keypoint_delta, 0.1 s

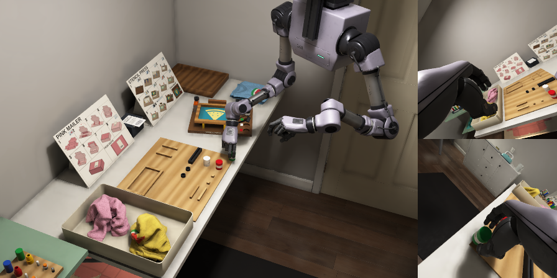R 135 1396 1809, 0 100 -1, -15 -1 -99, 47, tips 15 16 124, 23 78 125, 5 78 125, -11 40 66, -27 38 59. L 284 1038 1456, -52 84 12, 82 54 -20, 40, tips 15 -19 124, 23 -74 126, 5 -74 125, -11 -40 66, -27 -38 59. Base. Camera 1450, 1 59 81, 100 -1 0

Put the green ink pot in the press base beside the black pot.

R500502500501500505499500496t500500500i500500500r500500499l500500500 L500500500496498501504502499t500499500i500501500m500500500r500500500l500500500
